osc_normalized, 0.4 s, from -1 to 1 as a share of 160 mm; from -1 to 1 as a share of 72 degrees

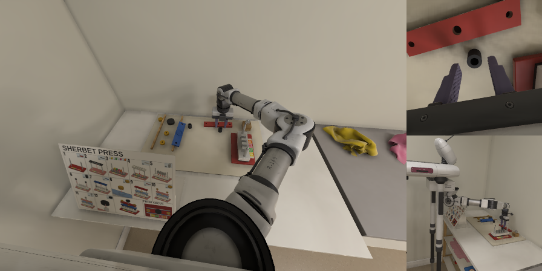R 839 -22 859, 0 0 -100, 3 -100 0, 40. Base. Head 7 50. Camera 246 9 1462, 64 8 -77, 12 -99 0

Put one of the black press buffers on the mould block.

[0.001, -0.002, -0.127, 0.000, 0.000, 0.000, 0.27, 0.000, 0.000, 0.000, 0.000, 0.000]
